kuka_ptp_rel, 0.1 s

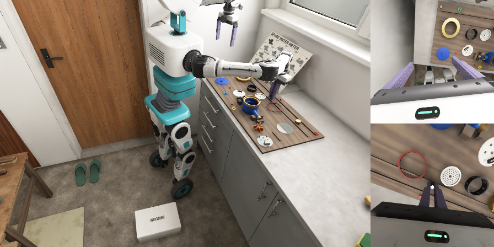R joints 99 53 -107 78 -83 81 -156, 531 -378 949, 0 0 -100, 1 100 0, 12. L joints 117 13 -88 77 -65 103 -112, 450 29 1182, 0 0 -100, 0 -100 0, 128. Torso joints 400. Base. Camera -554 -992 1719, 42 61 -67, 83 -56 2

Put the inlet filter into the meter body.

R: PTP_REL {A1 3.01, A2 1.11, A3 -1.86, A4 3.08, A5 1.02, A6 0.54, A7 1.57}
R: GRIP(9.1)
L: PTP_REL {A1 0.02, A2 -0.05, A3 0.01, A4 -0.04, A5 0.01, A6 0.02, A7 0.01}
